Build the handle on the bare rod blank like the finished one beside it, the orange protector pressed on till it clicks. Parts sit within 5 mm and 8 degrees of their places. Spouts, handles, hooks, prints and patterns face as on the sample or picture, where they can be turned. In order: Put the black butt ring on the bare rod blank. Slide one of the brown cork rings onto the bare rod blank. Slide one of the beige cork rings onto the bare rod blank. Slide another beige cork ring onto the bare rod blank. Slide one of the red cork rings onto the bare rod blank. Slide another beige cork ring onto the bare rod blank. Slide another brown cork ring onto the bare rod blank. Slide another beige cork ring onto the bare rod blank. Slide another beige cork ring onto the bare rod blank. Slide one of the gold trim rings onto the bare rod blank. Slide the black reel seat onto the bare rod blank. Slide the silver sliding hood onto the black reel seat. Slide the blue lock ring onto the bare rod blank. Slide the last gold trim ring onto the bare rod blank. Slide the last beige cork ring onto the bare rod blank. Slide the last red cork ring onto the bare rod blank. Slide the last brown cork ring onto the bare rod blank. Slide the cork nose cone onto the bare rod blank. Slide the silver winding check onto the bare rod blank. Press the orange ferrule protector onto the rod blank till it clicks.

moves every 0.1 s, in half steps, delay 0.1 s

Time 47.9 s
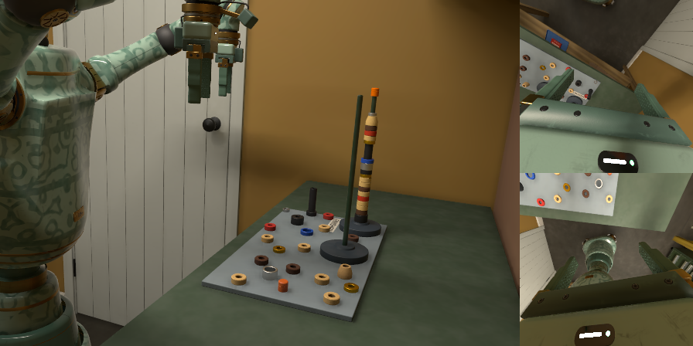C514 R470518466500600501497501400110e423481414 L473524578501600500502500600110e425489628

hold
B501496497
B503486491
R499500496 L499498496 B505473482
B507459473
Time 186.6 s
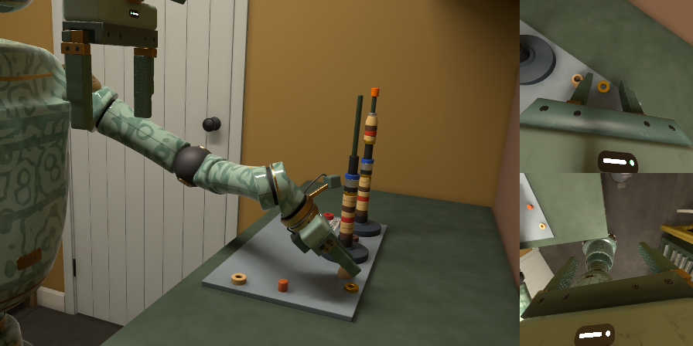C514 R456518385500600501472501404110e398481346 L546590458573568505507500400047e462560512

hold
hold
L506512500
L510526499
L508536501
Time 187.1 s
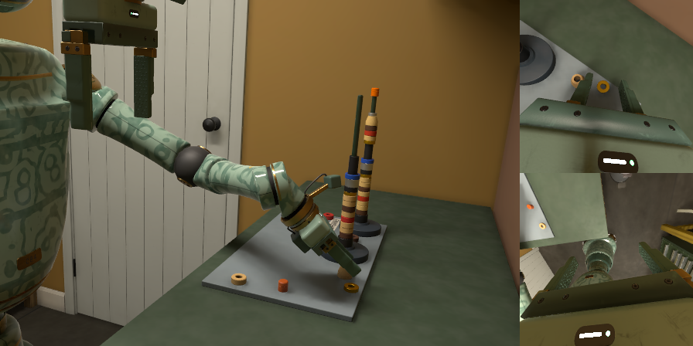C514 R456518385500600501472501404110e398481346 L546591458573568505507500400047e462560512

L504536502
L501530502
L500520500
L499510498
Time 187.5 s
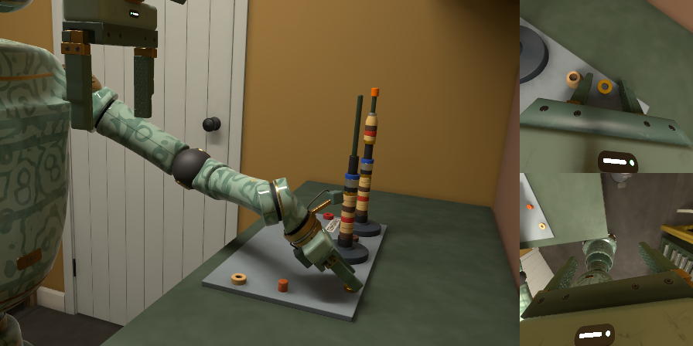C514 R456518385500600501472501404110e398481346 L548598458573568505507500400047e461561511

hold
hold
L498500501500500500468
hold
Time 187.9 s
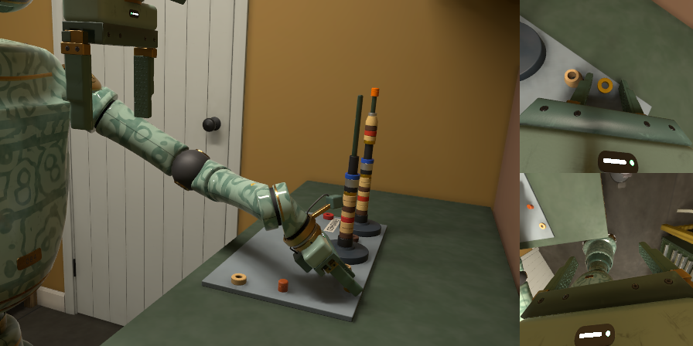C514 R456518384500600501472501404110e398481346 L548600458573568505507500400047e461562510

hold
L500498500
L500494500
L498476504
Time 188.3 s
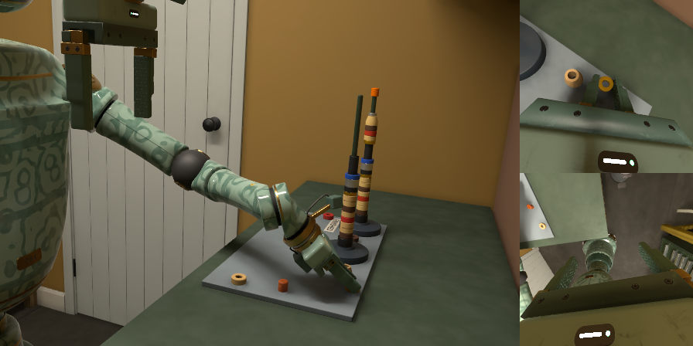C514 R456518384500600501472501404110e398481346 L548600458573568505507500400025e461562510

L495452512
L491426523500502500500
L489410533500504500500
L488402542500504500500
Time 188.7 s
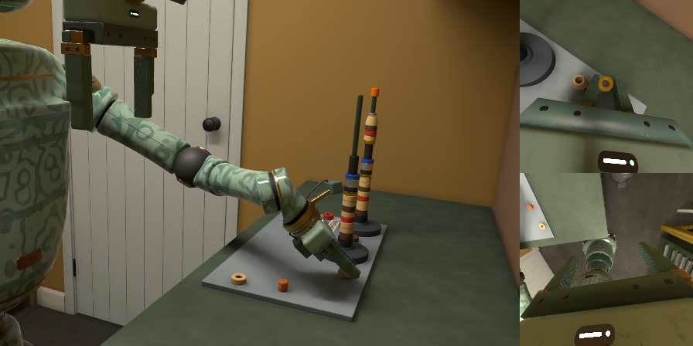C514 R456518384500600501472501404110e398481346 L546589461573568504506500400025e462560517

L489400546500504500500
L489400546500506500500
L489398549500506500500
L489400549500506500500
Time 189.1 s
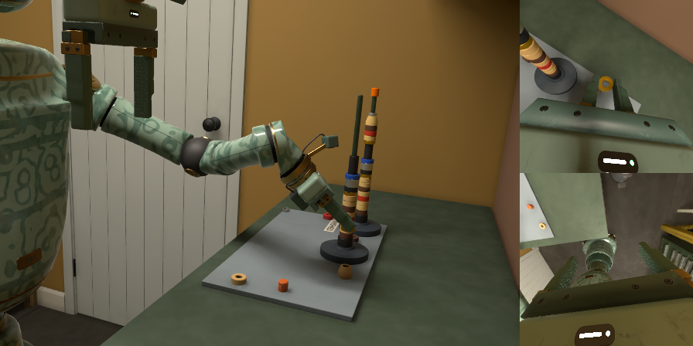C514 R456518384500600501472501404110e398481346 L544571469574567502502500400025e464556524

L490402550
L491400552501506502500
L491402552501506502500
L491400552500506500500
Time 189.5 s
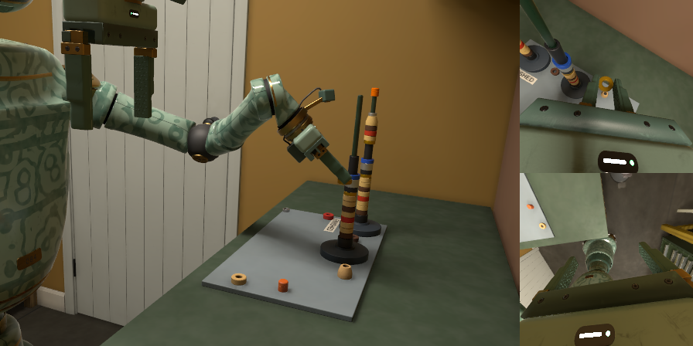C514 R456518384500600501472501404110e398481346 L542548481574568498498500400025e466546533

L494400552500506500500
L496402551500506500500
L497402549500506500500
L499404548500506500500
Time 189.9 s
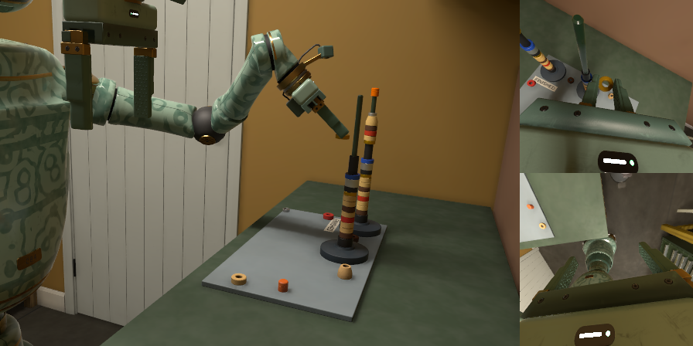C514 R456518385500600501472501404110e398481346 L541530490573568496494500400025e467539537

L500408547500504500500
L503424537500504500500
L504444523
L503472510
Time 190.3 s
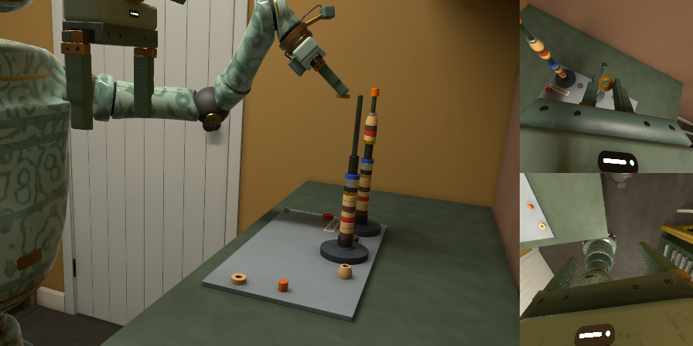C514 R456518385500600501472501404110e398481346 L541512499573568493490500400025e468527539

L500490503
hold
hold
hold
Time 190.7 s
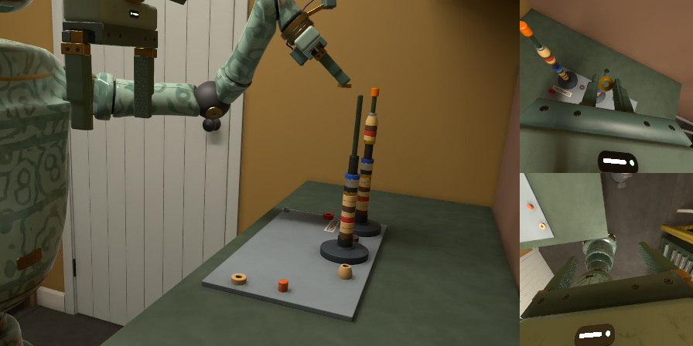C514 R456518385500600501472501404110e398481346 L541508501573568492490500401025e468525539

hold
L500500500
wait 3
L516502497
L533502496
L540506495
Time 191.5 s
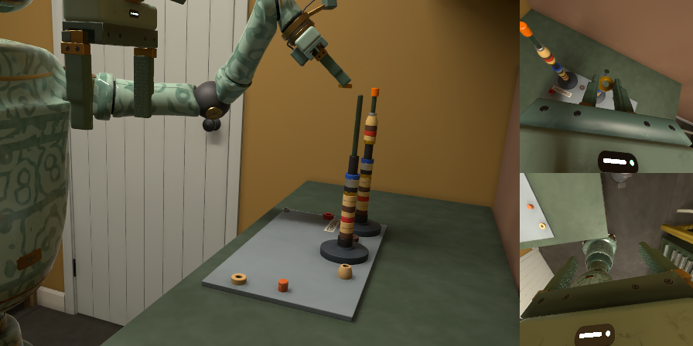C514 R456518385500600501472501404110e398481346 L543509500573568492490500401025e469524537

L537508497502500499500
L523510499
L508512501
L500514500
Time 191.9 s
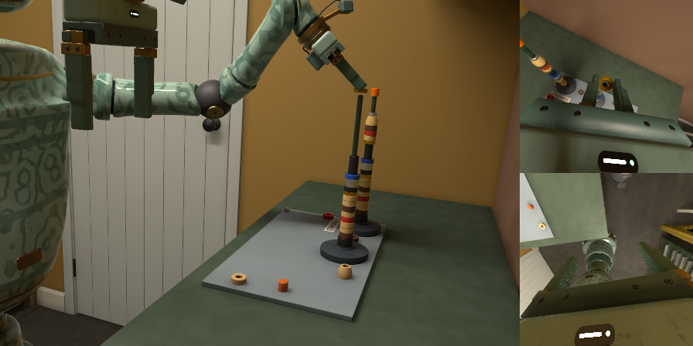C514 R457518384500600501472501404110e398481346 L550510500573568493490500401025e469524534

L498512501
L498508501
hold
hold
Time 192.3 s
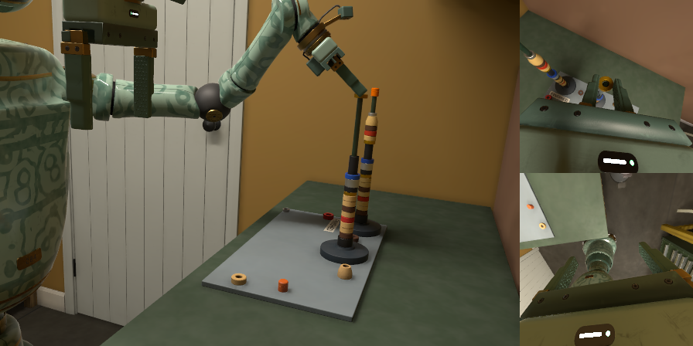C514 R456518385500600501472501404110e398481346 L550513500573568493490500401025e469526535

hold
L500508500
L500522500
L500542500
L500560500
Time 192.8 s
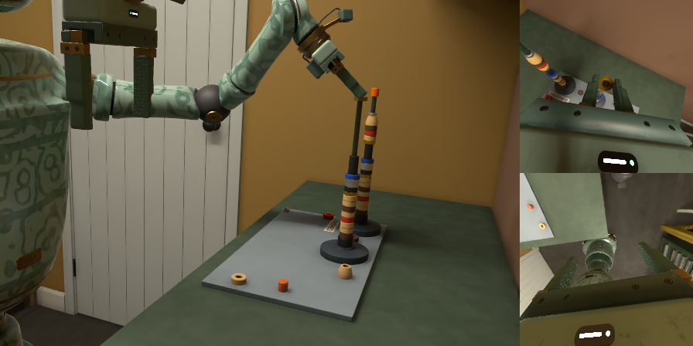C514 R456518384500600501472501404110e398481346 L550515500573568493490500401025e469527536

L500578500e489556517
L500592500e484564519
L500594500
L497580500
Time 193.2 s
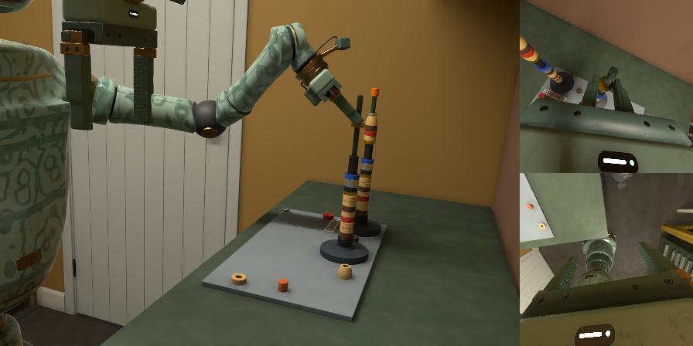C514 R456518384500600501472501404110e398481346 L550531500573568493490501401025e466538540

L500558500
L500538500
L499516498
L500506500498500501500
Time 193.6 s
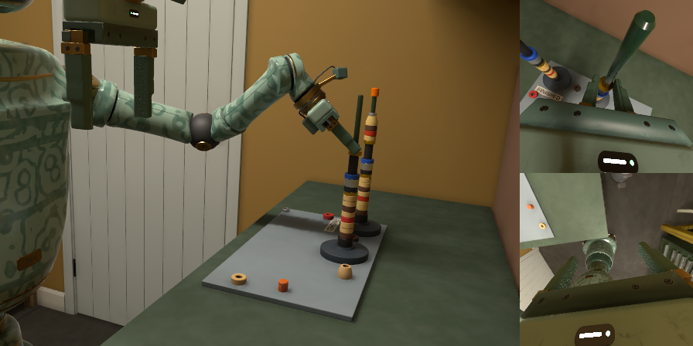C514 R456518385500600501472501404110e398481346 L550543500573568493490501401025e464545542

hold
hold
L500504500501500502521
L500502500
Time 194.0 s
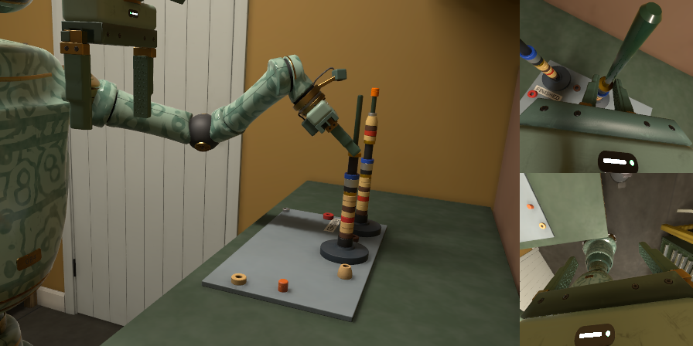C514 R456518384500600501472501404110e398481346 L550543500573568493490500401025e463545543

L500498500
L494494500
L475498495
L454506489
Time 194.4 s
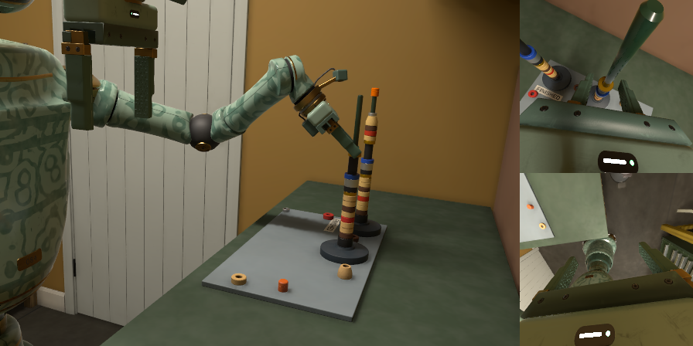C514 R456518385500600501472501404110e398481346 L550544500573568493490501401046e464545543

L437522478
L425536467
L419548456
L423554452
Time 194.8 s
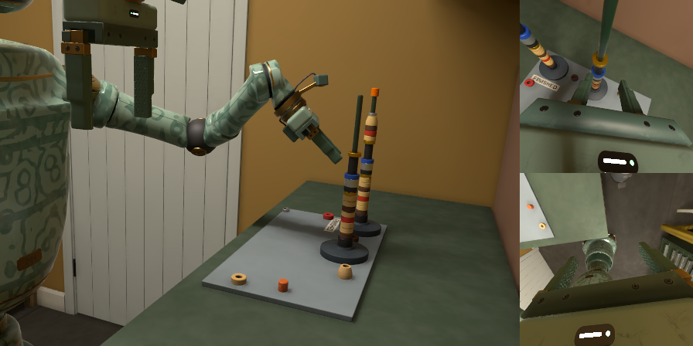C514 R456518385500600501472501404110e398481346 L538548495573568493490501401046e460550547

L425558448
L428558449e484542484
L429560447
L428562446
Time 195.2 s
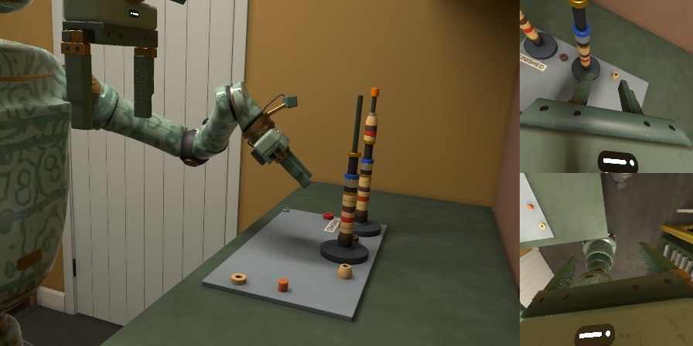C514 R456518385500600501472501404110e398481346 L523559485573568493490501401046e457557546

L432562447
L432562445
L436562446
L435562445
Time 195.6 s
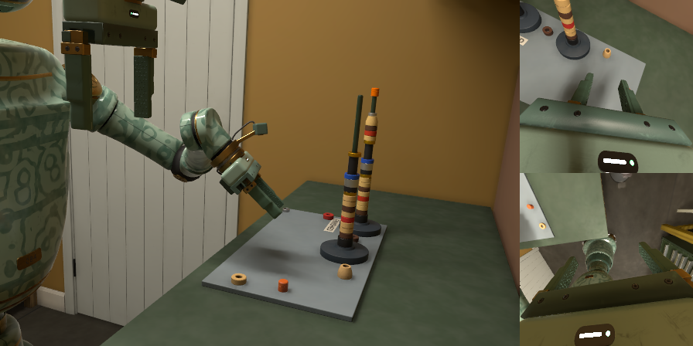C514 R456518385500600501472501404110e398481346 L509572474573568493490501401046e454566541

L438562448
L443558451
L455550462
L468538475
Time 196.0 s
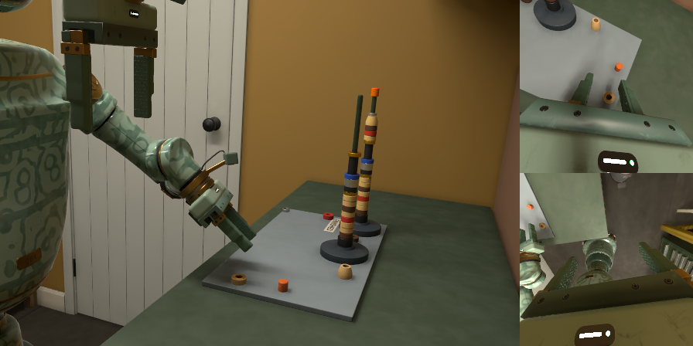C514 R456518384500600501472501404110e398481346 L496586462573568493490501401046e449576533

L484520487
hold
L500500500499500498500
hold
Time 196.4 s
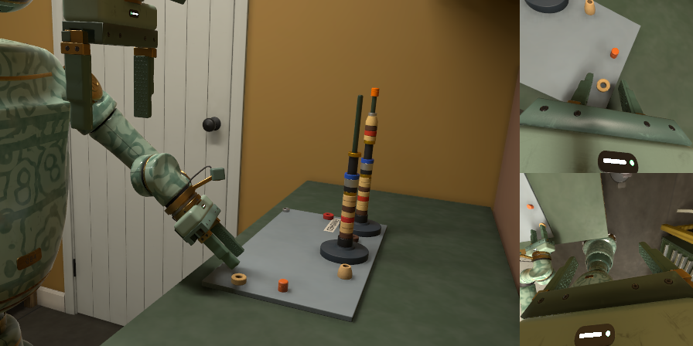C514 R456518385500600501472501404110e398481346 L492591459573568493490501401046e447578530

hold
L498498501
hold
hold
L506512500
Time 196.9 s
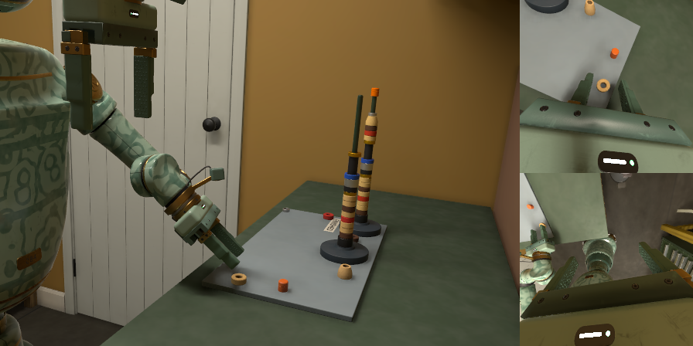C514 R456518384500600501472501404110e398481346 L492591459574567493490500401046e447578531

L510524499
L510534499
L506534500
L503530500
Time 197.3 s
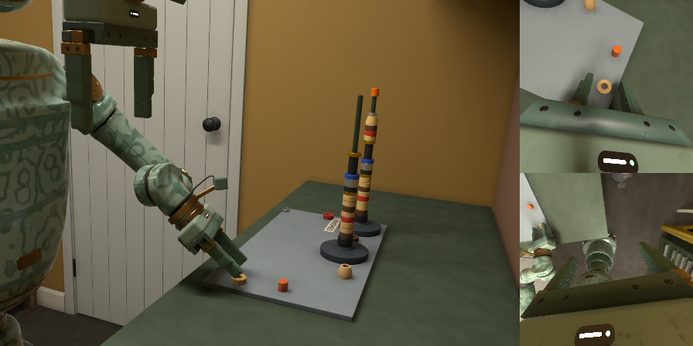C514 R456518384500600501472501404110e398481346 L494596459574567493490500401046e447578532

L500520500
L498512501
L498504501
hold
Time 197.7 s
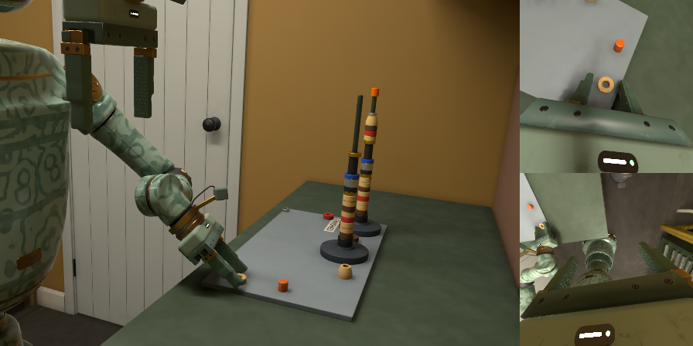C514 R456518384500600501472501404110e398481346 L494600459574567493490500401046e446578533

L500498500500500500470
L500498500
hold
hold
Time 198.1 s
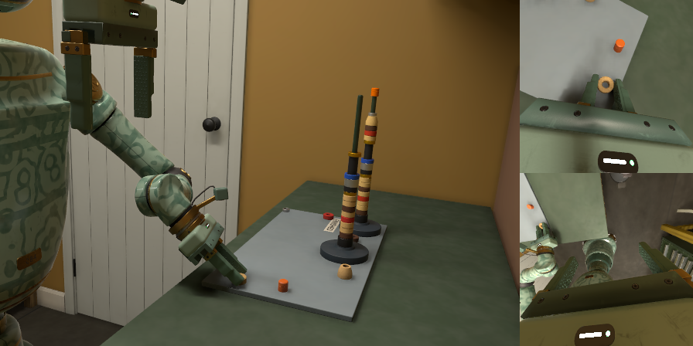C514 R456518384500600501472501404110e398481346 L494600459574567493490500401028e446578533

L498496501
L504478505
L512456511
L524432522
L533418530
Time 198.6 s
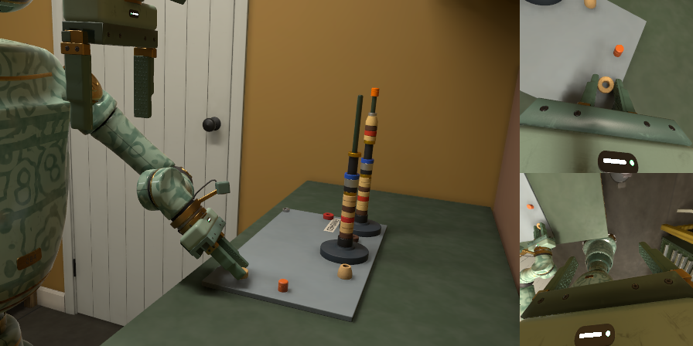C514 R456518384500600501472501404110e398481346 L495596460574567493490500401028e447577533

L541410536
L544410539
L546410542500500500500
L546410542
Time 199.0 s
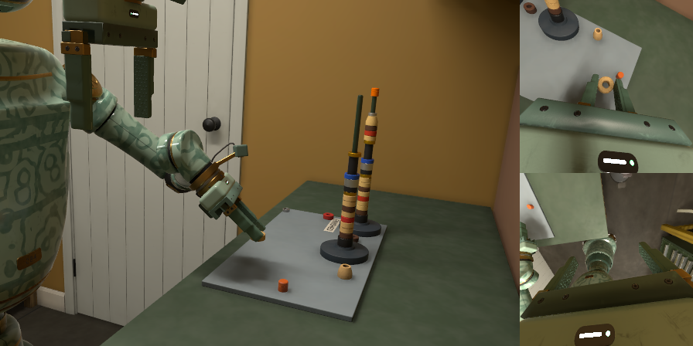C514 R456518385500600501472501404110e398481346 L503578467573568493490500401028e453570536

L547410544
L546412542
L547410544e523452512
L547412544e522452508
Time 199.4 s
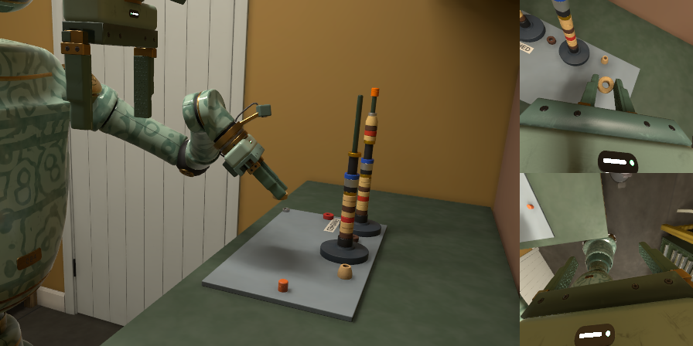C514 R456518385500600501472501404110e398481346 L513560476573568492490500401028e458560540

L547412544e521452506
L549412542
L547412544
L547412544
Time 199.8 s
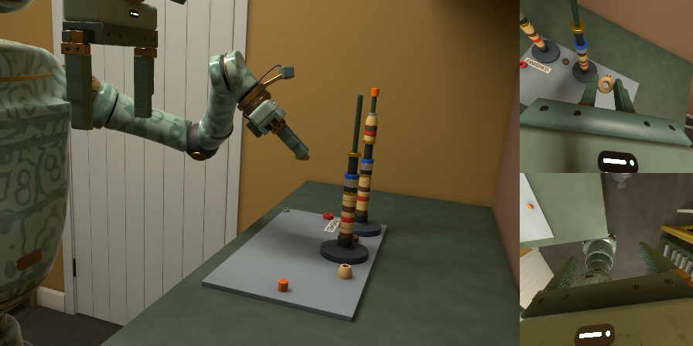C514 R456518385500600501472501404110e398481346 L523541485573568493490500401028e463549541

L547412544
L548412541
L546414539
L542416538
